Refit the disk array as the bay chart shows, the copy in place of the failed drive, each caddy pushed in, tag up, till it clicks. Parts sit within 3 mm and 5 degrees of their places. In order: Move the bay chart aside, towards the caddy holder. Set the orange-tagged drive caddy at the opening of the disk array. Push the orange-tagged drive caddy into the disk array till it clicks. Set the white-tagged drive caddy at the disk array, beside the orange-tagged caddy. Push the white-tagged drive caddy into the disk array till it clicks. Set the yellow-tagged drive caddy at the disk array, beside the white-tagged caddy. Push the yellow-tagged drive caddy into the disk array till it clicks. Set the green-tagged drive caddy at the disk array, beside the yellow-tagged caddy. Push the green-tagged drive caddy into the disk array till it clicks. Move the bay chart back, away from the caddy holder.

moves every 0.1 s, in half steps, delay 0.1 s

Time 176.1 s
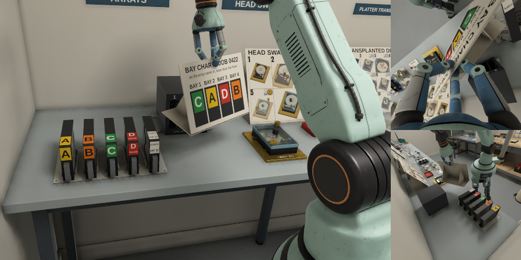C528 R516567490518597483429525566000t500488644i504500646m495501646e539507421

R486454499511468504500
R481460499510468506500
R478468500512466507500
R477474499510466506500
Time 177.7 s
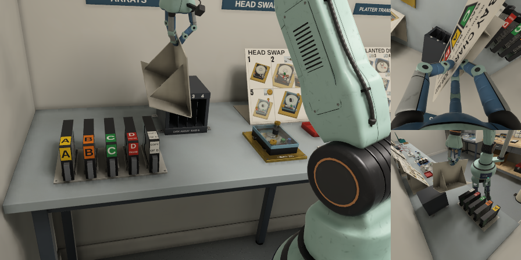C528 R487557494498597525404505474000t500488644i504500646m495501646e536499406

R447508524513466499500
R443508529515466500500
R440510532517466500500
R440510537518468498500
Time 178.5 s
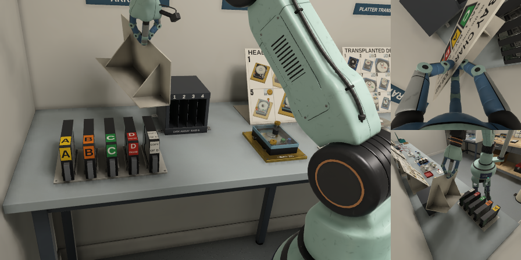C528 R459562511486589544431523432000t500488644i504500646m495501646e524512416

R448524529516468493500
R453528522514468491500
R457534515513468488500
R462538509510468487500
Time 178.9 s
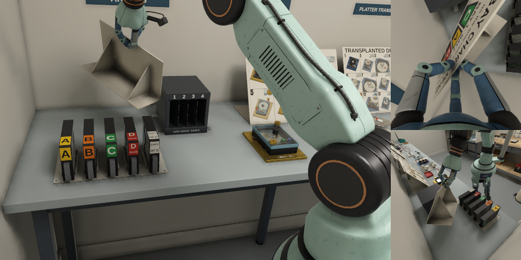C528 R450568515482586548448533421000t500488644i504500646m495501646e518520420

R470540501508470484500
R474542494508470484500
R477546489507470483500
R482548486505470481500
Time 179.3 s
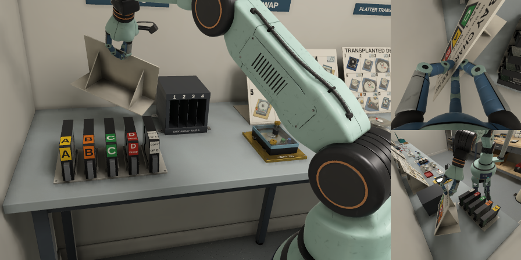C528 R443579514483586548476544413000t500488644i504500646m495501646e514525421

R482550486505470481500
R485540488506476485500
R493518495503488493500
hold
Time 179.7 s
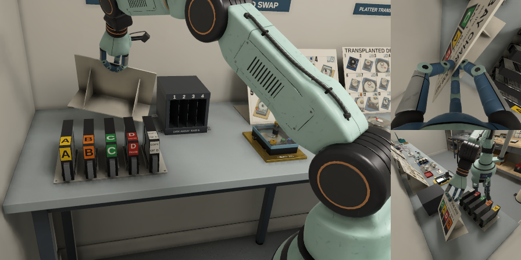C528 R441586512484586548493547412000t500488644i504500646m495501646e511527421

hold
hold
R495510496500494496500
R490522492499488491500
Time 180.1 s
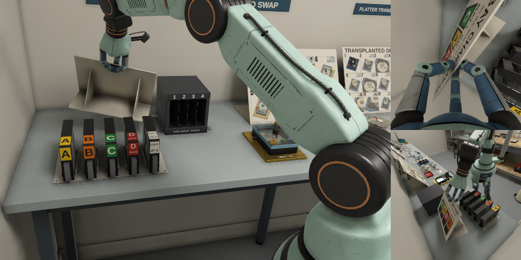C528 R440586512484587547495547412000t500488644i504500646m495501646e511528421

R487532489498484488500
R485536488498480488500
R484538487497478486500
R485540488497478486500
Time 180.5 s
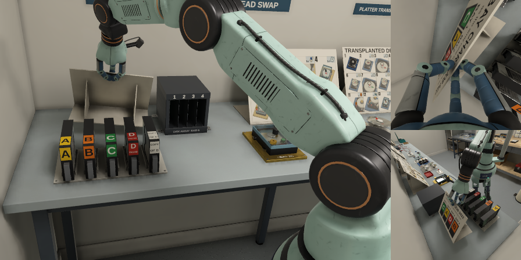C528 R437594510486589543512545412000t500488644i504500646m495501646e508533422

R490544492497484490500
R493544495498492495500
R496540499
R498532499500498500500
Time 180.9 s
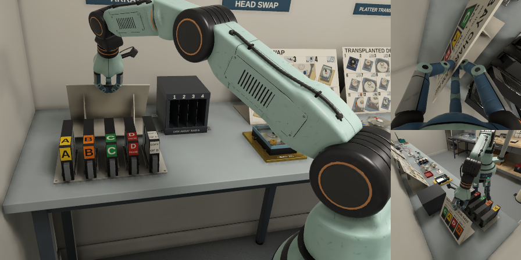C528 R436604508488590541521543412000t500488644i504500646m495501646e506538423

R500518500
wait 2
R500502500t500515491i476488482m523488482
Rt500501500i499500500m501500500
Rt500498500i502501500m498501500
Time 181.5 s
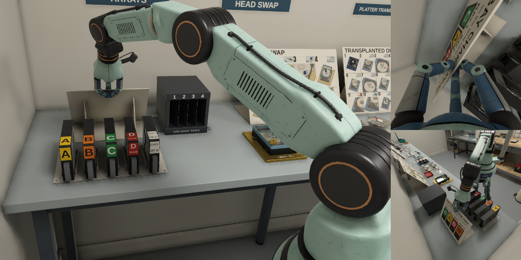C528 R436606509487590541522543412000t500488644i505501646m495501646e506538423

Rt500497500i503502500m497502500
R500502500t500489500i513508499m488507499
Rt500483501i515510500m486509500
hold
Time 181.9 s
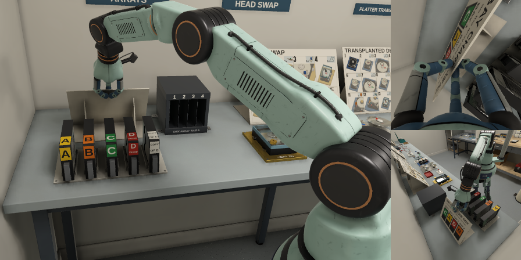C528 R436606508487590541522543412015t500480645i512505646m488505646e506538423

Rt500496501
Rt500504501m497503500
Ri501501500
hold
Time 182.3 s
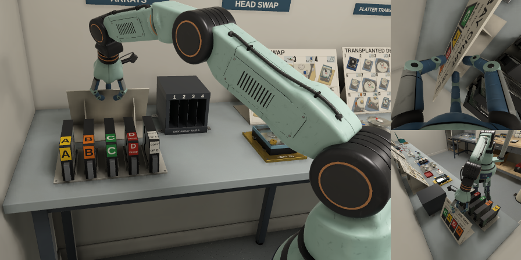C528 R436606508487590541522543412035t500473646i521512647m479512647e506538423

hold
R502490494498500499500
R504472484494500498500
R506450474492502499500t500495500i505503500m495503500
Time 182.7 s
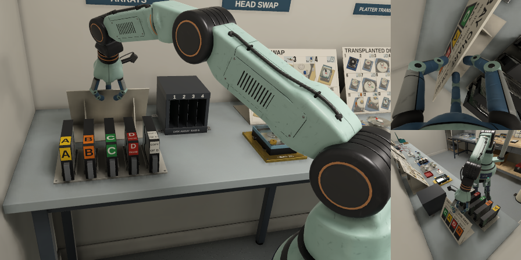C528 R436605508488591540522542412034t500475647i522512647m478513647e506537423

R506434468491506501500
R506424464490514503500
R499418463493524506500t500498500
R496432462494530509500
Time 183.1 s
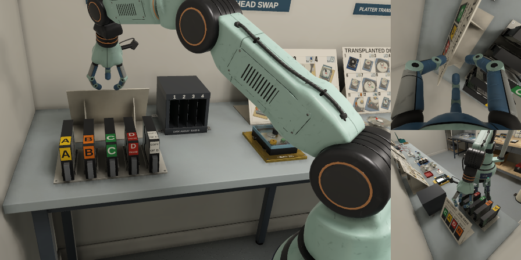C528 R437590500489593535514536408044t500470647i526515647m474515647e508530419

R496456462496534511500
R497480464496534511500
R495492464496534511500
R496498462496534511500
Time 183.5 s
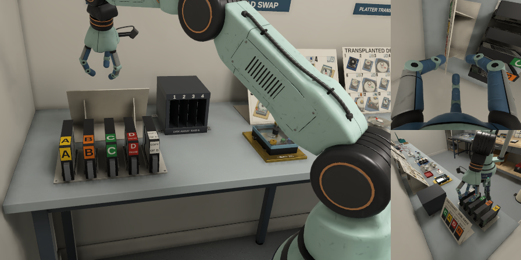C528 R436581492490593535488534407045t500469647i527515647m473516647e509523414

R496500462496534511500
R494500461496534511500
R495500464496534511500
R496500462495534513500
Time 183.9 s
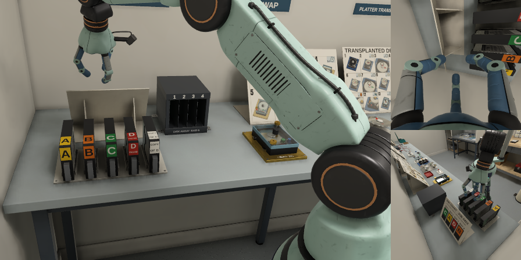C528 R435581484490593535461529413045t500469647i527515647m473516647e510518408

R496500462495534513500
R495498464496534511500
R496500462496534511500
R496502462496534511500
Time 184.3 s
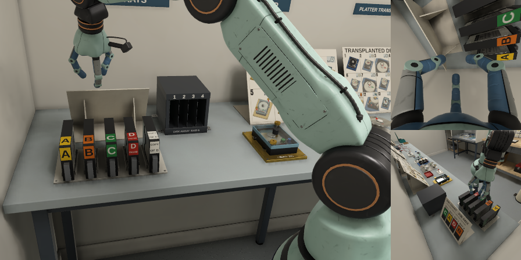C528 R434581474490593534435520427045t500469647i527515647m473516647e511514404

R496502462496532511500
R496508462496532511500
R495520464496534511500
R495540464496534511500
